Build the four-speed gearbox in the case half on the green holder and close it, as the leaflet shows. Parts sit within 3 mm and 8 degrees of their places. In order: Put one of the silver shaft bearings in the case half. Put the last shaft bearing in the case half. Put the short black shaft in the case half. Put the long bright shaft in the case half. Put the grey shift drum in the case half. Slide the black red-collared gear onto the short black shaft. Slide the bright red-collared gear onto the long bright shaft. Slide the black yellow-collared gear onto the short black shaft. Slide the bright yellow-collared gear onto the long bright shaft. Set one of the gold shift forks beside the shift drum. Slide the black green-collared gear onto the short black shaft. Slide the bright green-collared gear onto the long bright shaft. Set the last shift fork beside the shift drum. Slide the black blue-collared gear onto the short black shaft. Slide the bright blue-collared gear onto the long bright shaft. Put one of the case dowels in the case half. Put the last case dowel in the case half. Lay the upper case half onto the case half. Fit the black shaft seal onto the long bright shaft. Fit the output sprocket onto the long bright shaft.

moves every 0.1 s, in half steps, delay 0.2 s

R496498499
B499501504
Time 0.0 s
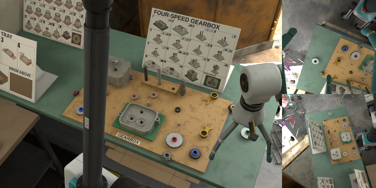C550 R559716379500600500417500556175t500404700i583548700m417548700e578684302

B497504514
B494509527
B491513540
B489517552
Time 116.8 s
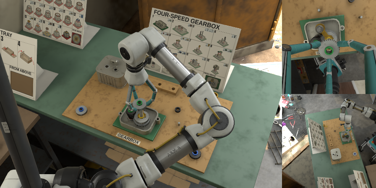C550 R480746446500600499545499411048t500470699i526515699m473516699e542708393

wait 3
R498502499
R500510500
R500518500m523483492
R500524500
R498538499
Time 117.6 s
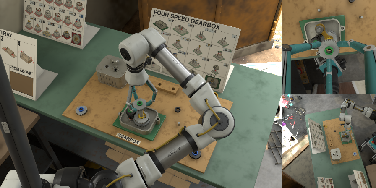C550 R480747446500600500545500411048t500470699i526515699m473516699e542708393

R498552499
R497562497
R497564497
R497554497
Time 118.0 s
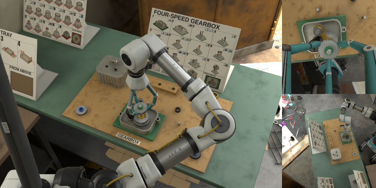C550 R480753446500600500545499411048t500470699i525515699m473515699e543711392

R497538497
R498520499
hold
Ri478485493m524485492
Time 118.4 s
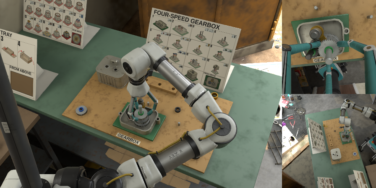C550 R480764446500600499545499411048t500470699i525515699m473515699e544715390

hold
R497496497
hold
Rt500509498i489492497m512492497
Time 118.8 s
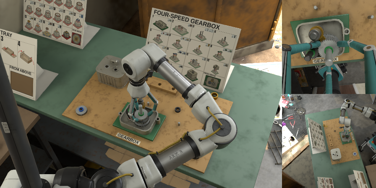C550 R480764446500600500545499411048t500470699i526515699m473515699e544715390

Rt500499500i499500500m500500501
Ri501500500m499500500
R498494499t500499500i501501500m499501500
R498486499t500499500i502501500m499501499
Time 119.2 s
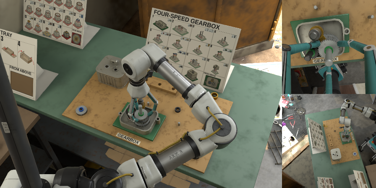C550 R480764446500600500545500411051t500468699i526515699m472516700e544715390

R497472497t500498500i502501500m498501500
R498448499t500497500i502501500m498501500
R498420499i503502500e492468506
R512402505501496498500e492468506
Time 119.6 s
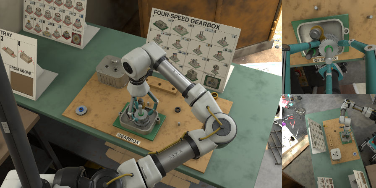C550 R480762446500600500545500411055t500466699i529517699m470517699e544715390

R534400512501492498500i502501500e495462496
R559422523500476500500t500499501e501470486
R578452531500452500500e507484479
R590484538500432500500e512504476
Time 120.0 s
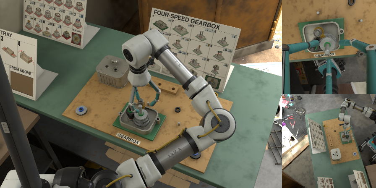C550 R484747448500600500548500412059t500464699i531518699m469518699e543709391

R598508539500420500500e513516477
R599522540501416498500
R598530539501416498500
R598534539501416498500
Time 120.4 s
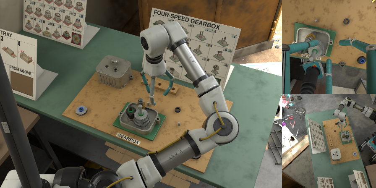C550 R496744453500600500572500431060t500463700i531518699m469518699e544708388

R596536540501414498500
R598536542501414498500
R598536539501414498500
R598536539501414498500
